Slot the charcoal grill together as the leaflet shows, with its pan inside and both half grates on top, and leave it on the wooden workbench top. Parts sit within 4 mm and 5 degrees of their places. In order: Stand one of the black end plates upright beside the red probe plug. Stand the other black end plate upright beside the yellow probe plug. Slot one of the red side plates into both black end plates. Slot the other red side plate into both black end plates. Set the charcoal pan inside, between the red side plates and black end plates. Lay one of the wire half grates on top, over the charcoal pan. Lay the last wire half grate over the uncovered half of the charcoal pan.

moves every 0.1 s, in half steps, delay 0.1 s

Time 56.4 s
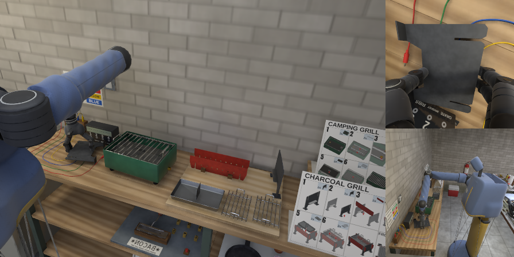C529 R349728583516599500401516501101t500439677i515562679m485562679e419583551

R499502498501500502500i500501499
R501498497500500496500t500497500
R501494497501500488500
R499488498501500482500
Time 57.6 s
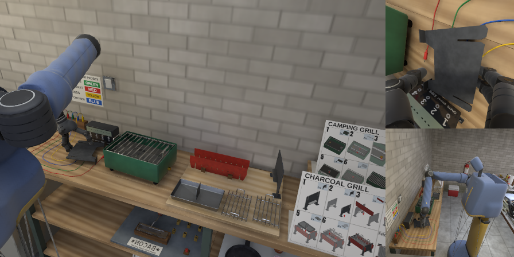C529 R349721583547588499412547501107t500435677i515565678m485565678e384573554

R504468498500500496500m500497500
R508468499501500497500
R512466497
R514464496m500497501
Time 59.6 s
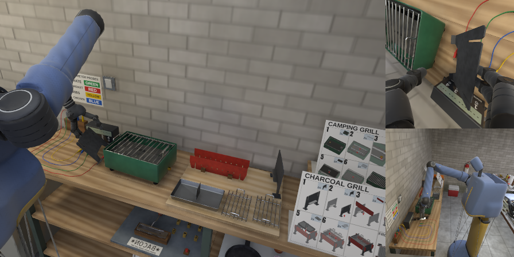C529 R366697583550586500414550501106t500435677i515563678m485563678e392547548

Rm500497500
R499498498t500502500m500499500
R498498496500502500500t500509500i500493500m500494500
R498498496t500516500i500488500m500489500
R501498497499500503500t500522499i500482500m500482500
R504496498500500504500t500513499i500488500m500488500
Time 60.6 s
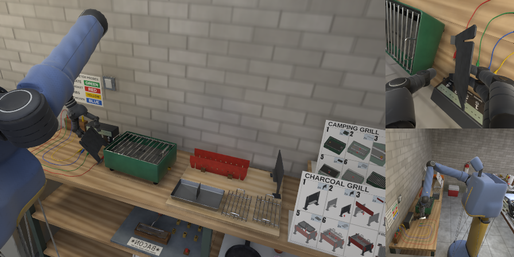C529 R367696583547588499412547501068t500458676i515548678m485549679e397546547

R508496499500500509500t500519496i500480497m500480497
R508498499500500511500t500507498i500491498m500491498
R508498499500500511500t500510498i500487498m500487498
R508498499500500509500t500507500i500490499m500490499
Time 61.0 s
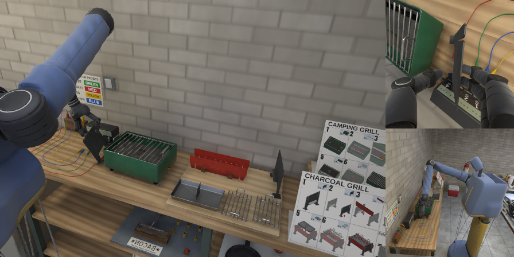C529 R369697583541591499409541501034t500475673i515531676m485532676e405545546

R507500497500500509500t500509498i500489498m500489498
R505500498501500508500t500505499i500493499m500493499
R504502498502500510500t500504499i500494499m500495499
R501502497500500509500t500500501i500498500m500498500
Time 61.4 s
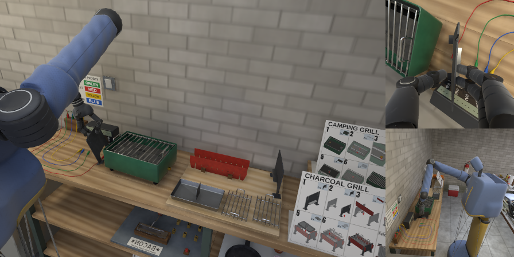C529 R371697583535594499406535501016t500483671i515521675m485522675e413545545

R501504497499500507500t500503499i500497499m500497499
R495504498t500499500i500501500m500501500
R490502498t500503499i500498499m500498499
R488500499t500506499i500493499m500493499
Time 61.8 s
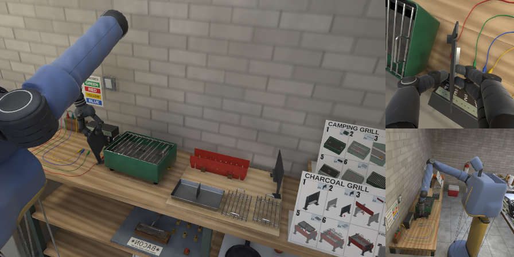C529 R371698583530595499405530501011t500485671i515518674m485519674e418546544

R488500499t500510498i500490498m500490498
R490500498t500493506i500503504m500503504
Rt500488506i500509504m500509504
R497498497t500496503i500502502m500503502
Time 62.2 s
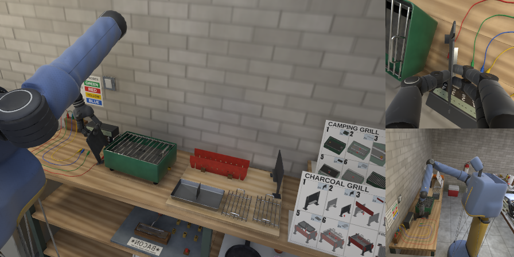C529 R369699583530595499405530501002t500489671i515514674m485514674e417546545

Rt500513495i500489497m500489497
Rt500521491i500482494m500483494
hold
Rt500513495i500488496m500488496
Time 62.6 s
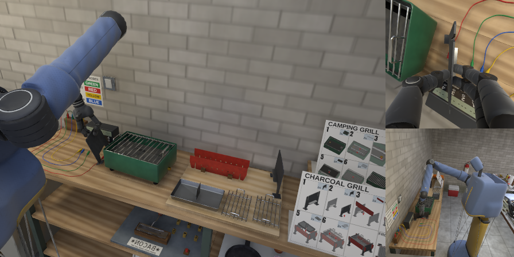C529 R369699582530595499405530501000t500491672i515512676m485513675e417547545

hold
hold
Rt500514493i500486494m500487495
Rt500514493
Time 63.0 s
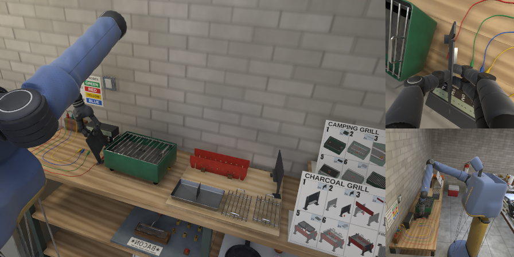C529 R369699582530595499405530501000t500492673i515512676m485512676e417547545

hold
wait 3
R504496498502500504500
R510496498501500508500
R517496499499500513500
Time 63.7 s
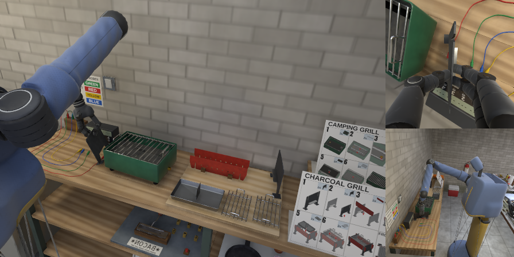C529 R370699582528596500404528501000t500492673i515512676m485512676e418546544

R522494499499500518500e583516481
R527494497500500520500e605532475
R531496497501500522500e611534469
R530496498502500523500
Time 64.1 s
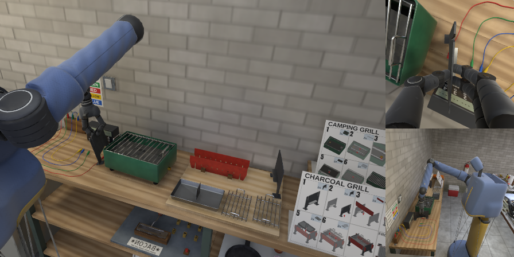C529 R375698582515599500401515501000t500492673i515512676m485512676e435549540

R527496497502500523500
R523494498500500520500
R519492498501500517500
R512488497501500513500
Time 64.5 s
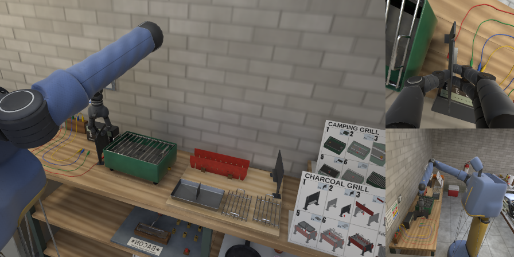C529 R381698582499600500400499501000t500492673i515512676m485512676e456553532

R509486496500502509500
R507486495500504504500
R505490491500508500500
R506488489500512500500
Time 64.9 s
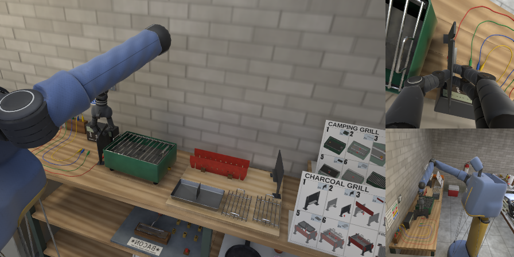C529 R383697582494600500400494504000t500492673i515511676m485512676e464555527

R509488485500516500500
R513490481500518500500
R513494479500520500500e519508489
R513494479500522500500e519502487
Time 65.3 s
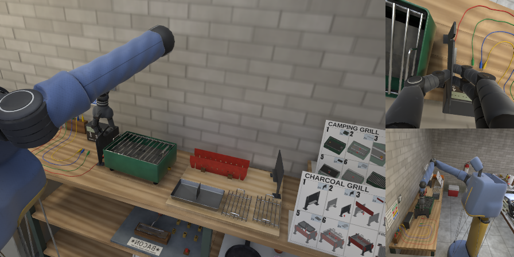C529 R386697578494600501402494516000t500492673i515511676m485512676e468555525

R512492482500522500500
R511492484500518500500
R507492486500514500500
R504494489500508500500
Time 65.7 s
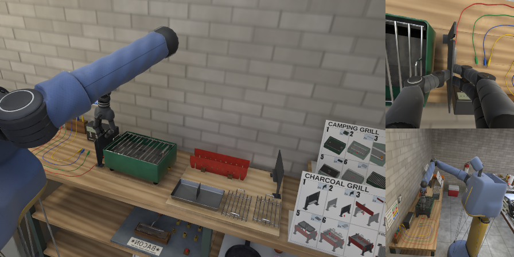C529 R389697575494600502405493531000t500492673i515511676m485512676e472555522

R501492493500504500500
R498492496
hold
hold
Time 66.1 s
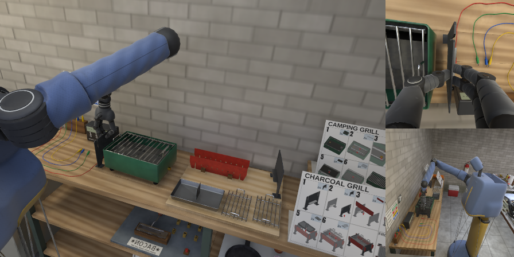C529 R390697574494600502406493534000t500492673i515511676m485512676e473556521

R497496499500502500500
R497500499501502502500
R497500499
R497498497503500503500
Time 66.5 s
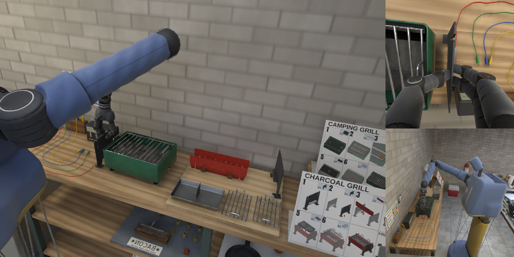C529 R389698574493600502406493534000t500492673i515511676m485512676e474557521

R497500497
R497500497
R497498499500502500500
R497500499t500512494i500490496m500490496
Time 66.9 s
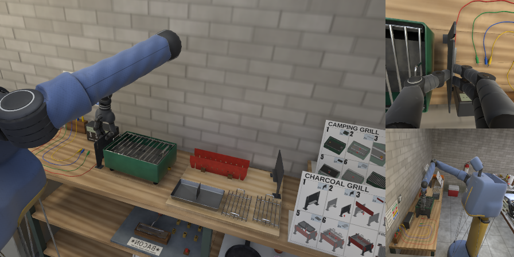C529 R389699574492600504407491534000t500492673i515511676m485512676e475558520

Rt500504498i500497499m500496499
R499498498t500499500i500501500m500501500
Rt500498500i500502500m500502500
Rt500498500i500503500m500502500
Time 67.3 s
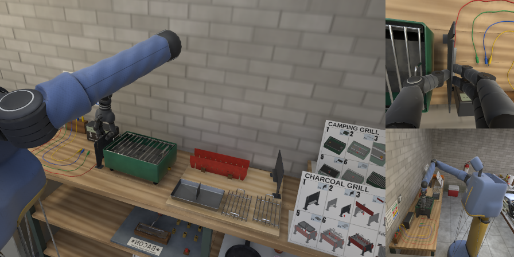C529 R389699574492600504407491535000t500490674i515512677m485513677e475558520

Ri500502500m500502500
Ri500501500m500501500
Rt500495500i500503500m500503500
Rt500489502i500506501m500506501
Rt500489502i500507501m500506501
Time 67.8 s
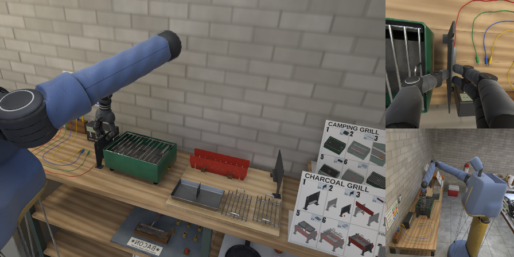C529 R389699574492600504407491535007t500486674i515516677m485516677e475559520

Rt500493502i500505501m500505501
Ri500503501
Rt500499501
hold
Rt500499500i500501500
Rt500499500
R497494497
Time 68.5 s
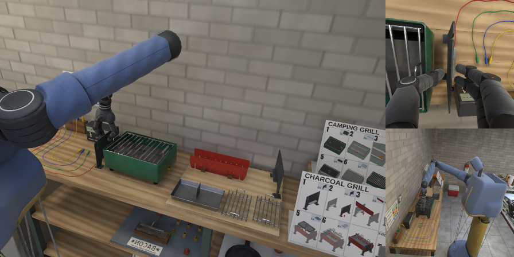C529 R389699574492600504407491535023t500476676i515522678m485522678e475559520

R497480497
R497464499e499482494
R496448500e500468489
R491440500499500498500
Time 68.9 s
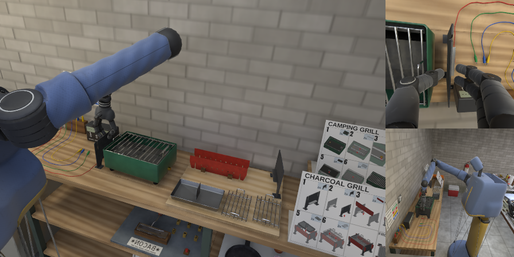C529 R389694574492600504407491535024t500476676i515523678m485522678e475556519

R475448507498496495500
R457466517496492491500t500495500i500505500m500505500
R440498527494488487500t500487500i500513500m500514500
R431526533495484485500
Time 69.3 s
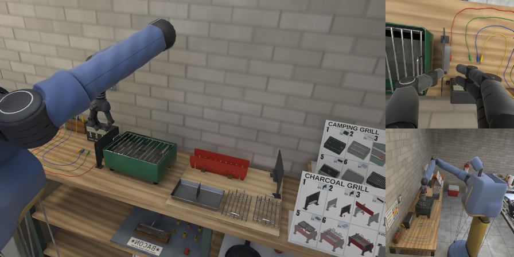C529 R383685577496600502405496531029t500473676i515525678m485524678e469549522

R431554533496480480500e391550581
R436568528496478476500e387574581
R441582520496478476500e377572574
R446588515498478477500
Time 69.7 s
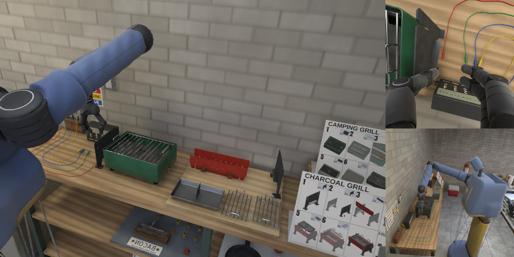C529 R369698584511599498402512516050t500463676i515535678m485535678e445557539

R456586509500482480500
R467578504502486484500
R478558501
R488536499e472526510
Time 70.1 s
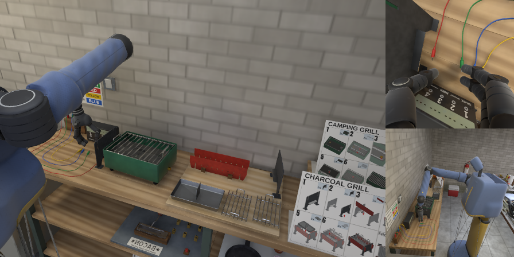C529 R361716586525597498403525504050t500463676i515535678m485536678e421570549

R497516497502500499500e485510505
R495504498e495510502
hold
R497498499
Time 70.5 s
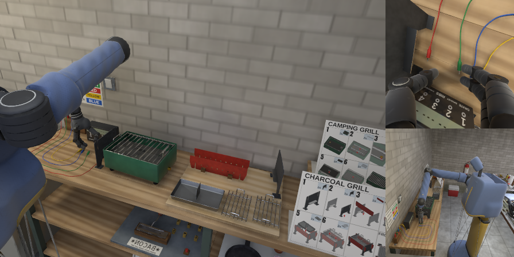C529 R360720586525597499403525504050t500463676i515535678m485536678e418573551

hold
hold
R494514496499500498500t500504500i500495500m500496500
R489528496500498496500
R489532496500498496500t500504500i500495500m500496500
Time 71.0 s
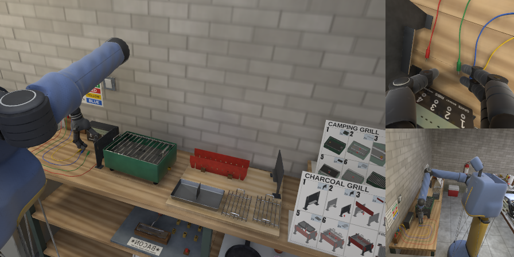C529 R359723586526597499404526504046t500465676i515533678m485534678e417574551

R494524496t500501500i500499500m500499500
R498516496499502498500t500507499i500495499m500495499
R502510495t500502500i500498500m500499500
R506506493500504500500t500506499i500494499m500495499
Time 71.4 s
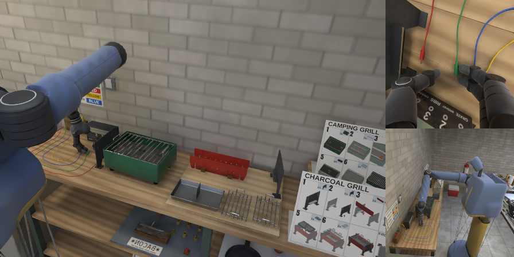C529 R359728586528596498404528504037t500470676i515529678m485530677e413579552

R510500493500508500500t500498501i500501501m500500501
R512498493500510500500
R511498491502512499500
R511498491502512499500t500499500
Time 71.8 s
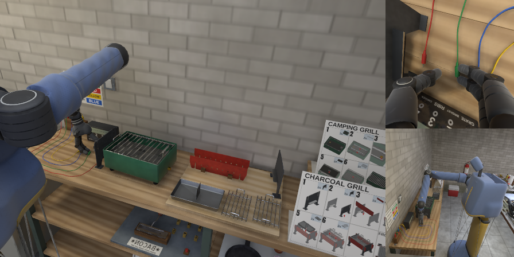C529 R362729585528596497404528510037t500470677i515528678m485529678e415580552

R512496493500510500500i500501500e510500498
R512496493500510500500
R512496493500510500500
R514498492500510500500
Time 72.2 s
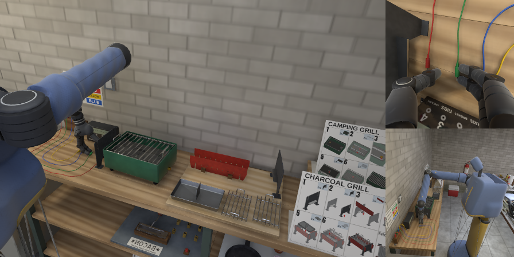C529 R365729583527596495406528518038t500469677i515529678m485530678e418580551

R512498493500510500500
R506492493499508498500
R498482496500506500500
R489468500502504504500
